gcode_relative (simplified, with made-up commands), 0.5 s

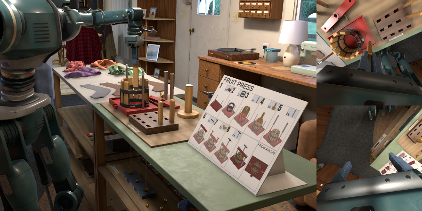R 381 -249 520, 0 0 -100, 0 100 0, 110. L 313 403 270, 1 0 -100, -1 -100 0, 11. Base. Camera 797 -1127 519, -23 93 -28, 97 24 1

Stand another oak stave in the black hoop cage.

T2 G91 G1 X-22.6 Y41.4 Z-7.5 A-0.2 B0.0 C9.3 S0.0
